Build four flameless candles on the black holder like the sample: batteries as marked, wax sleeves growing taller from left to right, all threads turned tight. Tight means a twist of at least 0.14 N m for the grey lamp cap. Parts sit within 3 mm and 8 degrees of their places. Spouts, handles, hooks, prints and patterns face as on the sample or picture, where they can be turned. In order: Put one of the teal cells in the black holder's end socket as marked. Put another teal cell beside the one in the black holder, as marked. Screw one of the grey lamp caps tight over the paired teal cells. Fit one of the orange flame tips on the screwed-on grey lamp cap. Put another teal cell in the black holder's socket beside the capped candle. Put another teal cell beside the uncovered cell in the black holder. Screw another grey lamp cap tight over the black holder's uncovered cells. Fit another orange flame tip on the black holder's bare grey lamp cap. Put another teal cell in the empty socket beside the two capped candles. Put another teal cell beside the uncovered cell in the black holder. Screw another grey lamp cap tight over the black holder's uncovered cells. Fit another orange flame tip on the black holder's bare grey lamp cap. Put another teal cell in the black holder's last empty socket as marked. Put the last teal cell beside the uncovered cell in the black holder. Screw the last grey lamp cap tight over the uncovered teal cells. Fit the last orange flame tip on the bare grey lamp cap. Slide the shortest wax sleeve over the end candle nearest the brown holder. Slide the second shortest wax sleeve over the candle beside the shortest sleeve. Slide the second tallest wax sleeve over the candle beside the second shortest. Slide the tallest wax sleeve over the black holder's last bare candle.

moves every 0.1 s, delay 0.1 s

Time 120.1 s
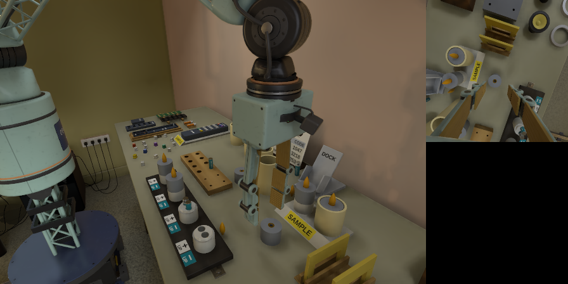C525 R524586350498600501419499441066e437438399

R506505498
R501502499499499498500
hold
hold
hold
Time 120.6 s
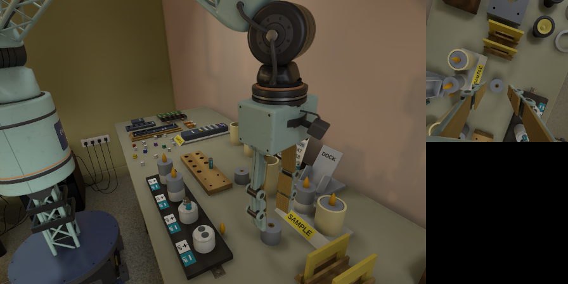C525 R526588349500600500420500440066e439441398

hold
R501505500
R501512500
R500519500
R500522500
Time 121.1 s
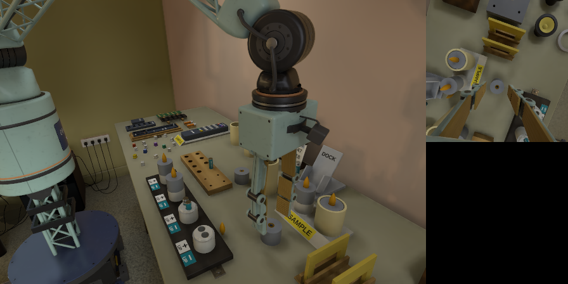C525 R526592349500600500420500440066e439443398

R500517500
R500511500
R500504500
hold
hold
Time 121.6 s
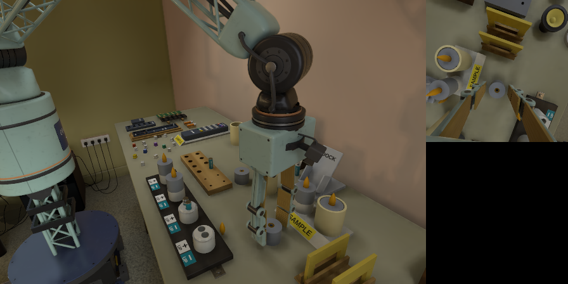C525 R526598349500600500420500440066e441448397

R500500500500500500476
hold
hold
hold
hold
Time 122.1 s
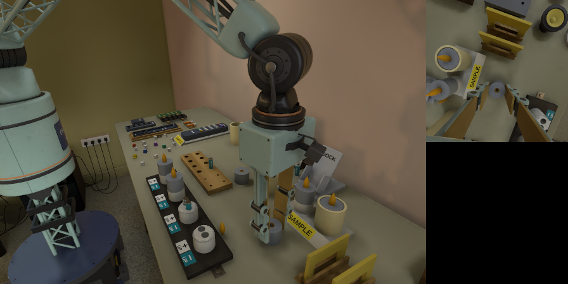C525 R526598349500600500420500440046e441448397

hold
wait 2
R498493500
R495485502500498500500
R483477506500497500500
R470474509500496500500
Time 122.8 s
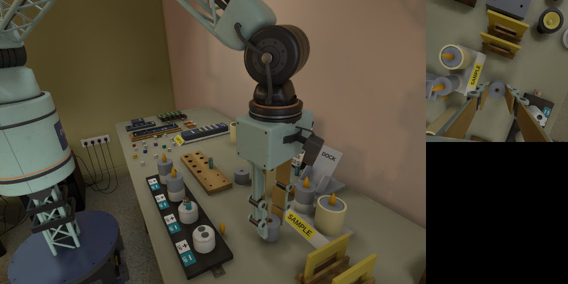C525 R524594349501600500421501438045e440445398

R459474512500496501500
R455476513501496502500
R454480514501496503500
R453481514501496503500
R452483514501496503500
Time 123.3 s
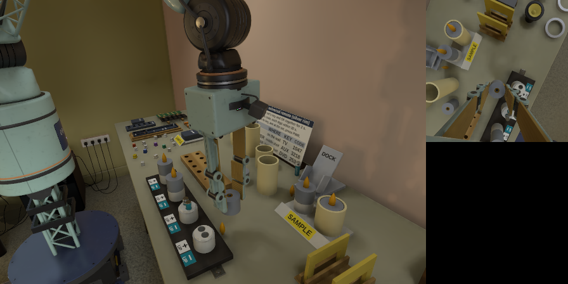C525 R504583356502600499426501433045e427418402

R453486514502496503500
R459494512502496503500
R467502510501497503500
R480508506501497502500
R491509503
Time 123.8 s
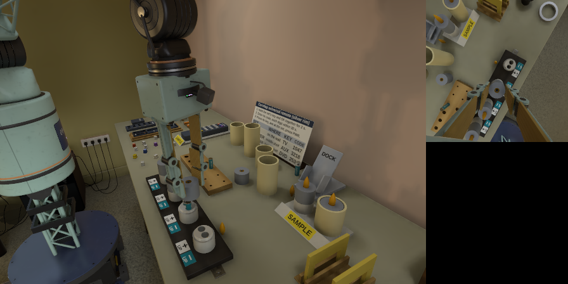C525 R480578364501600499431500427045e416402405

R498507500
hold
hold
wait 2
R500503500
R500506500
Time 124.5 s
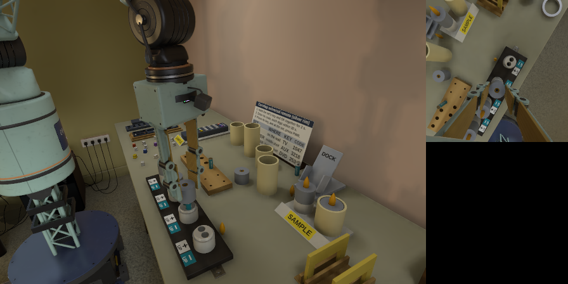C525 R479580365500600500432500427045e416403404

R500510500
R500511500
R500510499
R500508500
R500505500
